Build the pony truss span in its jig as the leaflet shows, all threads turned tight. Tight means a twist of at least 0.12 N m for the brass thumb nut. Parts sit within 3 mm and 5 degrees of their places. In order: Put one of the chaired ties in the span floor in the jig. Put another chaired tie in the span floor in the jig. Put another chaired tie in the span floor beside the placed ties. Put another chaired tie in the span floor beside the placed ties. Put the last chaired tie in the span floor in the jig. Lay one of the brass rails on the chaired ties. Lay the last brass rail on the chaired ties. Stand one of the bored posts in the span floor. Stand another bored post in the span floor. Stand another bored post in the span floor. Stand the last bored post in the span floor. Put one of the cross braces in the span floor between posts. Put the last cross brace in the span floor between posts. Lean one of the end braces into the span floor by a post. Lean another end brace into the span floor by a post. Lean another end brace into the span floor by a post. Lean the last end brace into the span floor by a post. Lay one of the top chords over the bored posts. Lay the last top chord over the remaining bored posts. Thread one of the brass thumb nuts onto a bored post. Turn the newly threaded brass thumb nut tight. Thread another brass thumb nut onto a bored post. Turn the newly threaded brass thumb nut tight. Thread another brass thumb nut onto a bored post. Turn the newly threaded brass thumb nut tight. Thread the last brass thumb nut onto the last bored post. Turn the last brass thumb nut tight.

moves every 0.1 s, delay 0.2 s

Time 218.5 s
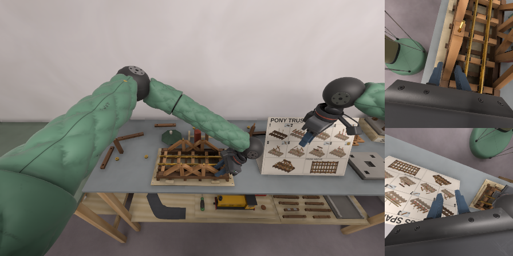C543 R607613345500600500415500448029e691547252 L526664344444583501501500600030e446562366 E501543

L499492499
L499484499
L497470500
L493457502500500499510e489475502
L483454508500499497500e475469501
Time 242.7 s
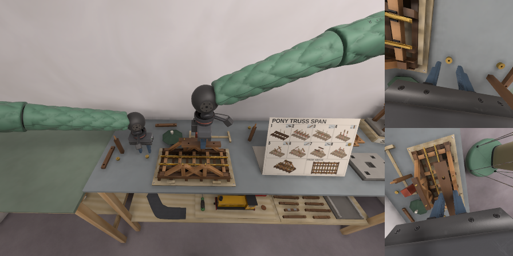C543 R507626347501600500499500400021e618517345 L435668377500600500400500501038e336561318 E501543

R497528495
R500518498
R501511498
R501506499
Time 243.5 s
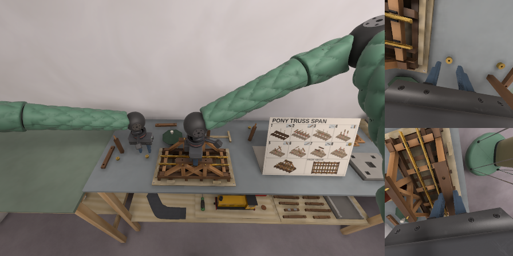C543 R503643344500600500498500400021e612527350 L435668376500600500400500501038e336560318 E501543

R501499499
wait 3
R501500498
R501501498
R501502499
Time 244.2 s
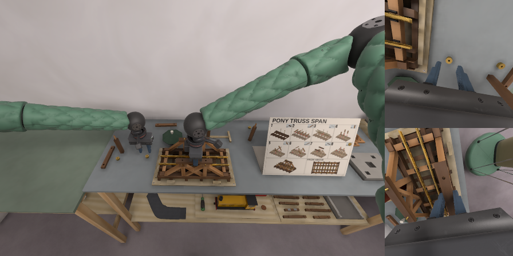C543 R503644344500600500498500400021e612527350 L435668376500600500400500501038e336560318 E501543

R501503499
R501503499
R501503499
hold
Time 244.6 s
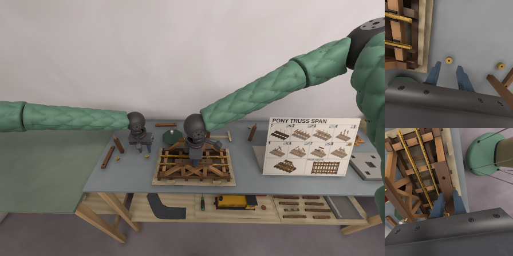C543 R503645344500600500498500400021e612528350 L435668376500600500400500501038e336560318 E501543

hold
hold
R501504498
R501510498
R501512499
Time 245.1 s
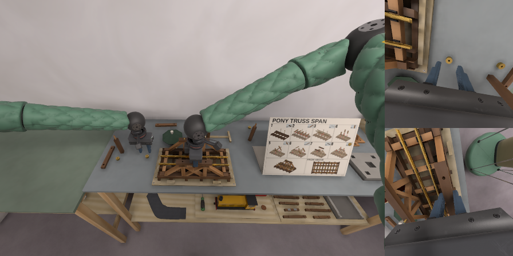C543 R503646344500600500498500400021e612529351 L435668376500600500400500501038e336560318 E501543

R501509499e494507504
Re495504503
hold
hold
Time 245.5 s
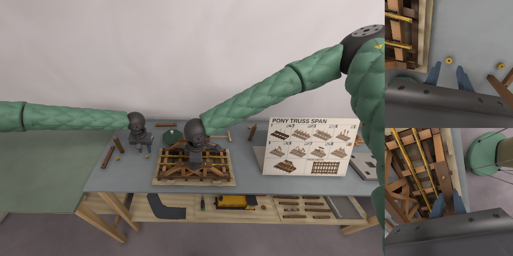C543 R503651344500600500498500400021e611532352 L435668376500600500400500501038e336561318 E501543

R501501499
R501501499500500500513 L501500499
L501505499
L500512499
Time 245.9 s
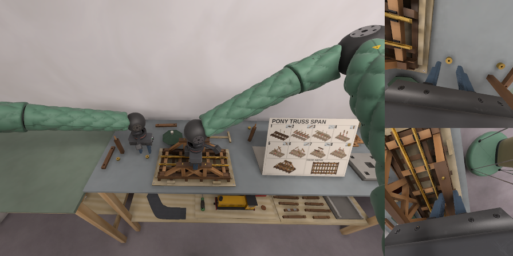C543 R503651344500600500498500400021e611532352 L435669377500600500400500501038e336561318 E501543

L500520499
L501524499
L501520498
L501512498
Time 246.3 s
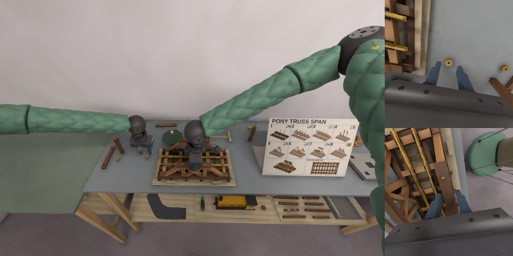C543 R503652344500600500498500400034e611532352 L435676376500600500400500501038e338565319 E501543

hold
hold
hold
L501499500500500500462
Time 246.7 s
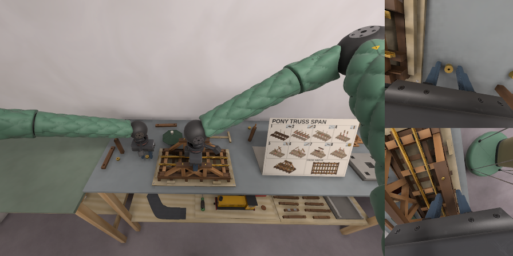C543 R503651344500600500498500400034e611532352 L435681376500600500400500501038e338567319 E501543

hold
hold
hold
hold
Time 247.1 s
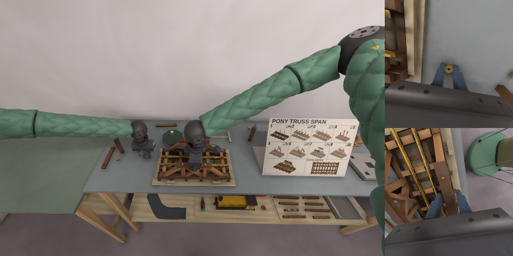C543 R503651344500600500498500400034e611532352 L435681376500600500400500501019e338567320 E501543

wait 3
R501492499 L500493499
R502484499 L502485499e501493503
R509472499500502500500 L508472499501499500500e503488505
R519464499500505500500 L516462499500498500500
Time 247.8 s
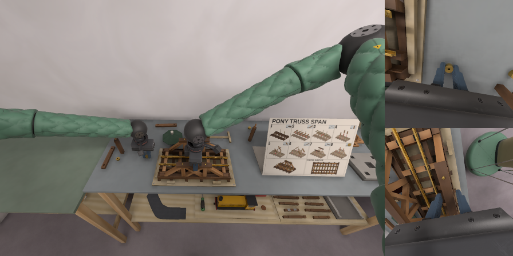C544 R503648344501600500498500400034e612530351 L435678376500600500400500501019e338565319 E501543

R533463499500509500500 L526456501500497500500
R544469499500512500500e546482471 L535457502500495501500
R550474499500514500500e549487467 L542459504500494501500e525487526
R552479500500515500500e550492464 L545462504499494500500e529487529
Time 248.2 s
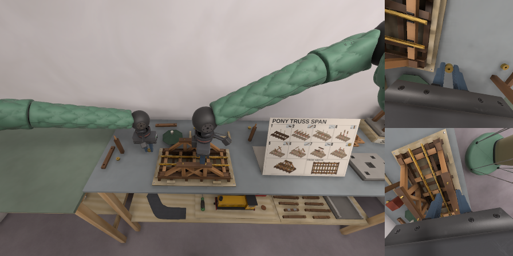C543 R515634344501600500487500401034e627521341 L445661377500600500400500497019e341559323 E501543

R553483500500515500500e551496461 L546465504499494500500e531489529
R554485500500515500500e550499458 L547467504500494500500e534490529
R553486499500516500500e548502456 L548470504500493500500e536491530
R553488498500516499500e546505455 L549473503500493500500e539493531
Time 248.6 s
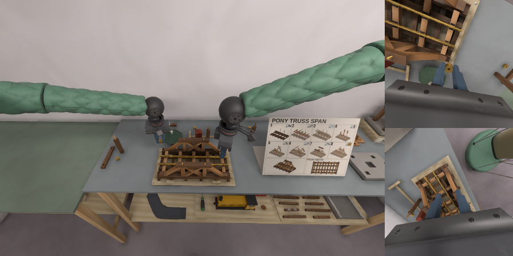C543 R536627345500600500465500406034e649518324 L463647379500600500401500488019e351553334 E501543

R554488499500515499500e543509453 L550478504500493500500e541496529
R555489500500515499500e541511451 L547485503500494499500e541499527
R553490500500516500500 L533499502500496499500
R552491500500516500500e537530450 L517508501
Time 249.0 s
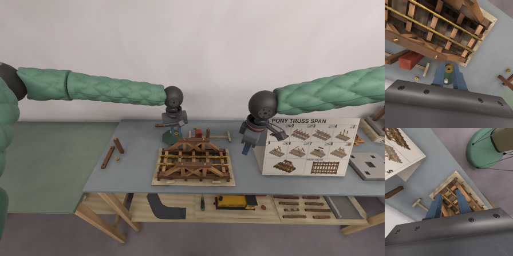C543 R559622345500600500445500416034e668520302 L483638382500600499403500478019e367549346 E501543

R552491500500516499500e536544449 L505512500501499500500
R553491499500515499500e530539449 L499509500
R554491499500516499500e524526450 L498506499
R552490499500515499500e518518455 L499502499
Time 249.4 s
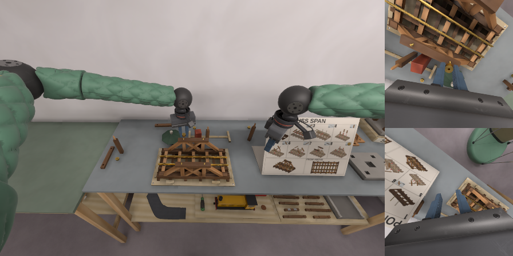C543 R581619345500600500427500432034e684535277 L488642382500600500403500476019e371552348 E501543

R551490500500515499500e514518459 L499501499
R546490500500514500500e509515466 L499500499
R533490500500510500500
R519490500500506499500 L499500499
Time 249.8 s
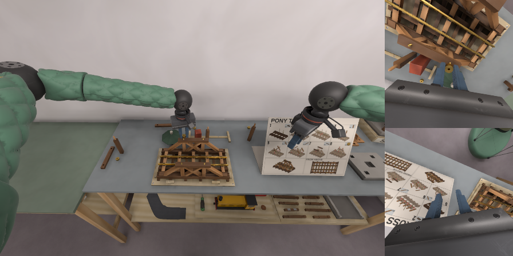C543 R603615346500600500414500449034e691544257 L488643383500600500403500476019e371552349 E501543

R508493499
R501497499
hold
hold
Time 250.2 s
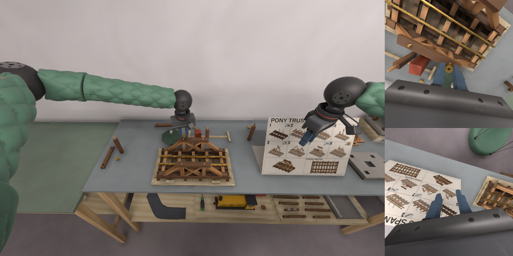C543 R608613346500600500411500454034e692545252 L488644383500600500403500476019e370553349 E501543

hold
hold
hold
R497498499 L497498499
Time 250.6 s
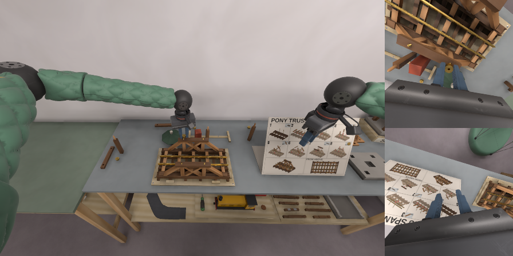C543 R609613346500600500411500453034e692545252 L488644383500600500403500476019e371553349 E501543

R496498499
L497499499
hold
hold
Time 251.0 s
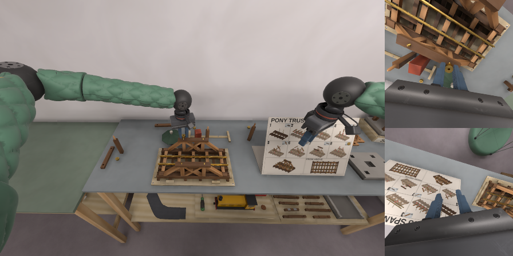C543 R608613346500600500411500454034e692545253 L487643383500600500403500476019e370553348 E501543

L499499498
L498500498
L498501498
L498501498
L499501499
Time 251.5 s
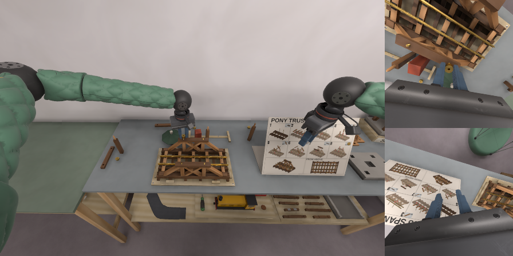C543 R608613346500600500411500453034e692545252 L487644382500600500403500476019e370553348 E501543

L499502499
L499503499
L499504499
hold
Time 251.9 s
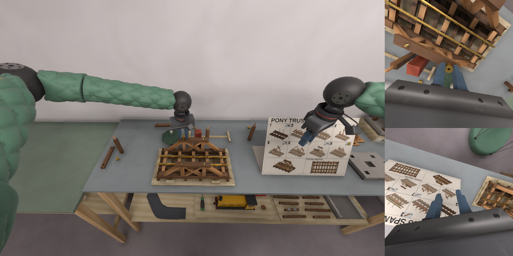C543 R608613346500600500411500453034e692545252 L487645382500600500403500476019e370554348 E501543

hold
L499499499500522500500
L499499499500545500500e505497503
L499499499500556500500
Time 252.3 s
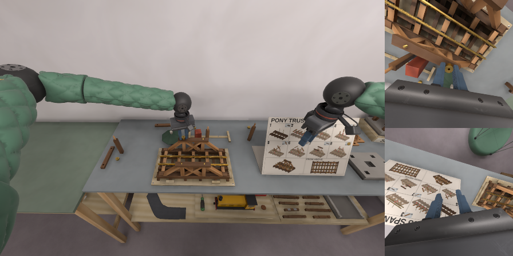C543 R608613346500600500411500453034e692545253 L487646382500600500402500478019e370554349 E501543

L499499499500557500500e505497503
L499499499500556500500
L498499499500557500500e506499503
L498499499500556500500e505496503
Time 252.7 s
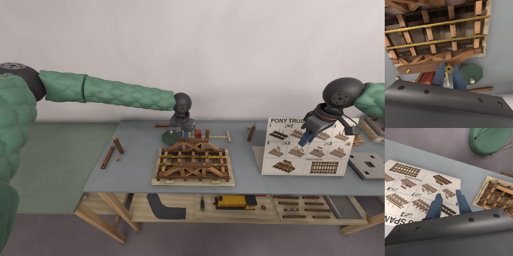C543 R608613346500600500411500453034e692545253 L487646382500600500416500555019e371553349 E501543

L498499499500557500500
L498499499500557500500e505497503
L498499499500557500500
L498499499500557500500e506498503
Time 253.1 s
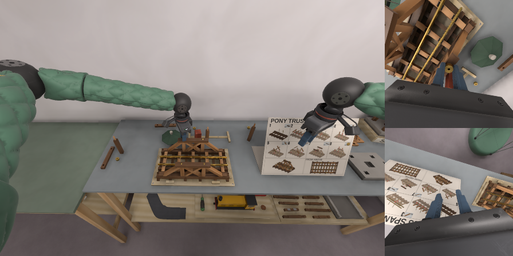C543 R608614346500600500411500453034e692545253 L487647382500600500482500598019e371551349 E501543

L498499499500556500500
L498499499501556500500e506500503
L498499500501555500500
L499499500500555500500e507497504
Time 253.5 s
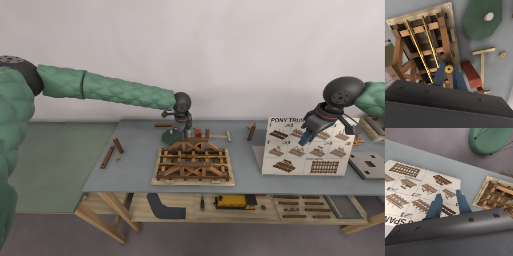C543 R608613346500600500411500453034e692545253 L487646382500600500561500579019e371548349 E501543

L499499500500556500500
L499499500501557500500e505497503
L499499500501556499500
L499499500500556500500e506500503
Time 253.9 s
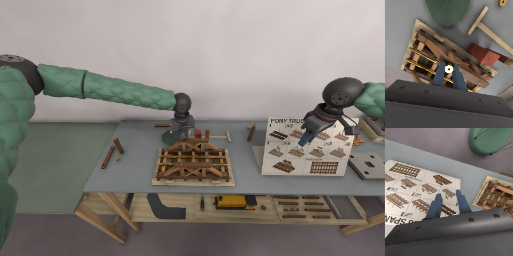C543 R608614346500600500411500453034e692545253 L487647382500600500599500510019e372548350 E501543

L499499500500557500500
L499499500501556499500e504500502
L499499499501551499510
L499499499500533500507
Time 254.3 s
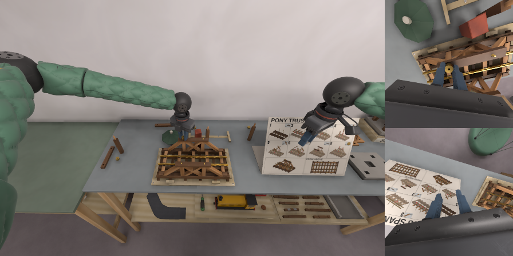C543 R608613346500600500411500453034e692545253 L487646382500600499576500435019e373546350 E501543

L499498499500514500500
L499498499
hold
hold
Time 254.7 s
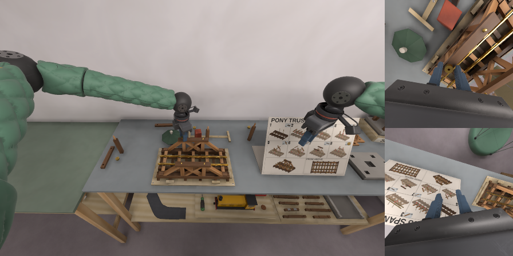C543 R608613346500600500411500453034e692545252 L487646382500600500544500410026e373546349 E501543

hold
hold
L499499499500477500500e505502503
L499499499500454500500
L499499499500444500500e503505502
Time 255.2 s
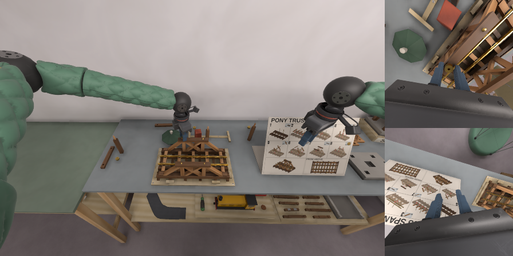C543 R608613346500600500411500453034e692545253 L487646382500600500554500416026e373546350 E501543

L499499499500444500500
L499498499500443500500e503505502
L499498499500445500500
L499499499500444500500e505504503
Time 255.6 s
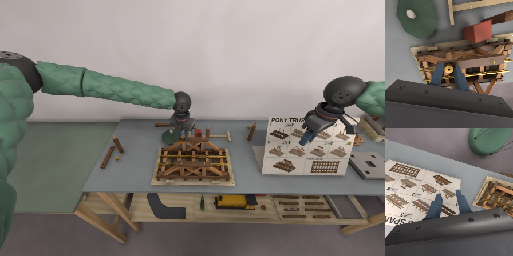C543 R608613346500600500411500453034e692545252 L487646382500600500598500482026e372547349 E501543

L499499499500444500500
L499498499500444500500
L499499498500444500500e503505502
L499499499500443500500
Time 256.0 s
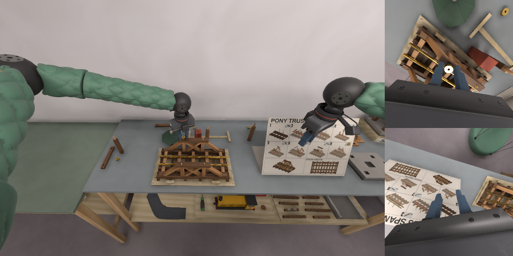C543 R608613346500600500411500453034e692545253 L487646382500600500581500559026e371549349 E501543

L500499499500444500500
L499499499500445500500e503506502
L499499499500445500500
L499498499500444500500e503505502
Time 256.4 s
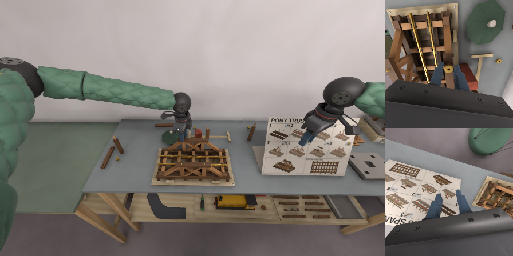C543 R608613346500600500411500453034e692545252 L487646382500600500511500599026e371550349 E501543

L499499498500443500500
L499499499500444500500e503507502
L499499499499443500500
L499498499499444500500e503506502
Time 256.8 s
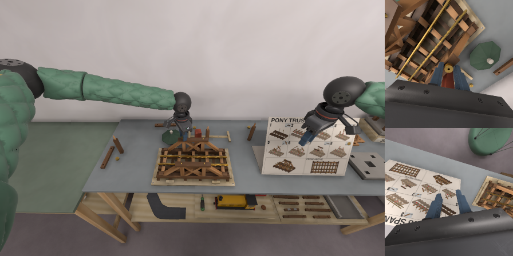C543 R608613346500600500411500453034e692545252 L487646382500600500435500576026e371551349 E501543

L499499499500443500500
L499499499500445500500e503506502
L499499498500444500500
L499498498500443500500e503505502
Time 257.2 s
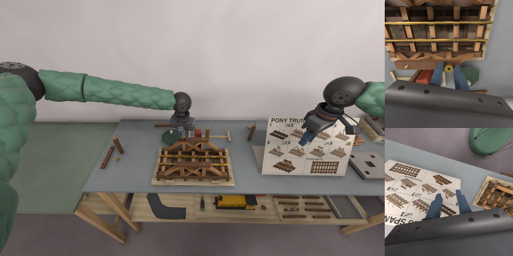C543 R608613346500600500411500453034e692545252 L487646382500600500400500505026e370554349 E501543

L498499498500444500500
L499498500500443500500e504507502
L499499499500443500500
L499499499500444500500e504507502
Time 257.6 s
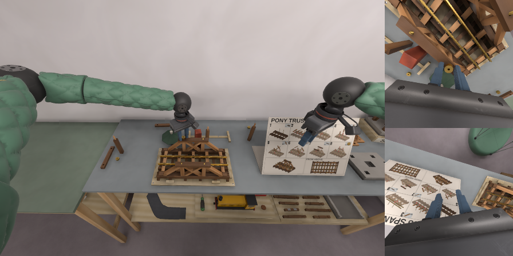C543 R608613346500600500411500453034e692545253 L487646382500600499428500430026e370555348 E501543

L498499499500448500500
L499498499500467500500
L499499498500487500500
hold
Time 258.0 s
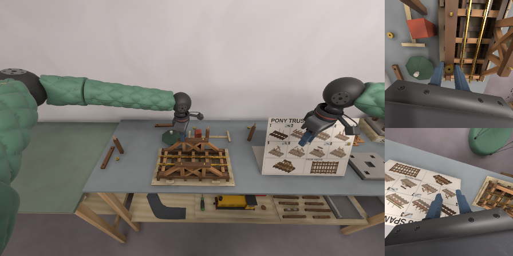C543 R608613346500600500411500453034e692545253 L487646382500600499489499401026e369558348 E501543

L499499499501500500474
hold
L499499499500500500500
hold
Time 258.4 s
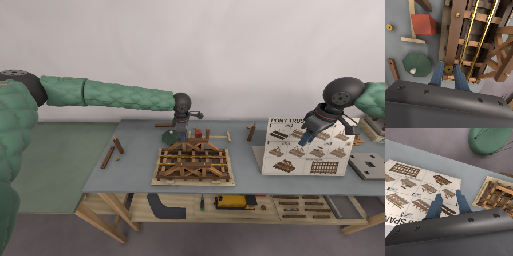C543 R608613346500600500411500453034e692545252 L487647382500600500491500400022e369558348 E501543

L499499499500504500500
L499499499500523500500e505499503
L499499499500543500500
L499499499500554500500e507496504
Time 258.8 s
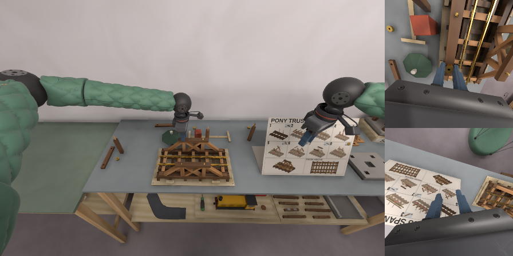C543 R608614346500600500411500453034e692545253 L487647382500600500479500402019e369558348 E501543

L499499499500555500500
L499499499500557500500e504496503
L499499499500556500500
L499499499500557500500e506497503
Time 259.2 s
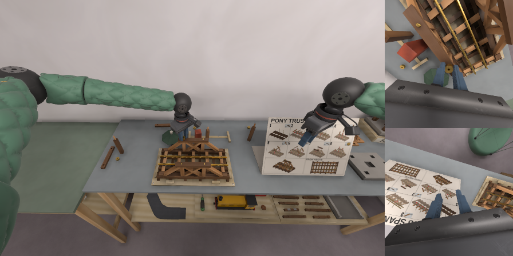C543 R608613346500600500411500453034e692545253 L487647382500600500415500447019e370555349 E501543

L499499499500556500500
L499499499500557500500e505498503
L499499499500557500500e505497503
L499499499500557500500
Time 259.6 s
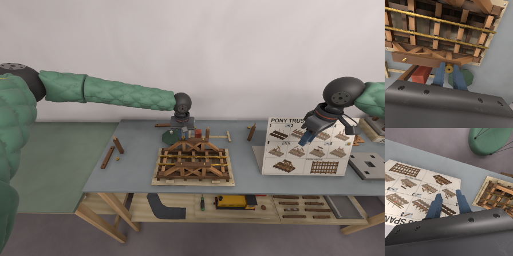C543 R608613346500600500411500453034e692545253 L487647382500600500403500526019e371553349 E501543

L499499499500556500500e505497503
L499499499500556500500
L499499499500556500500e505497503
L499499499500557500500
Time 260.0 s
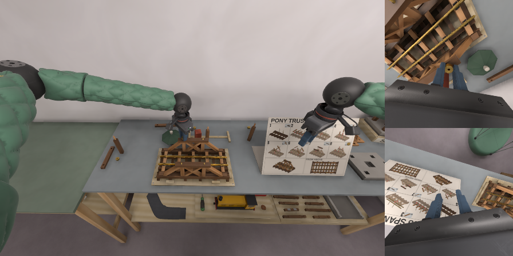C543 R608614346500600500411500453034e692545253 L487647382500600500453500588019e371551349 E501543

L499499499500557500500e505497503
L499499499500557500500
L499499499500556500500
L499499499500556500500e506500503
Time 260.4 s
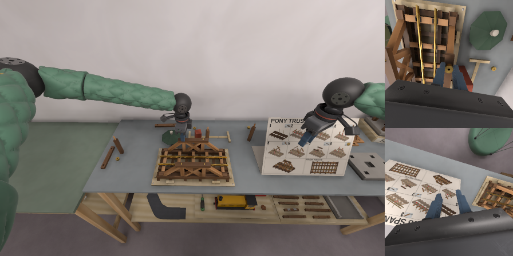C543 R608614346500600500411500453034e692545253 L487647382500600500533500594019e372550349 E501543

L499498499500555499500
L499499499500557499500e506497503
L499499499500557500500
L499499499501557500500
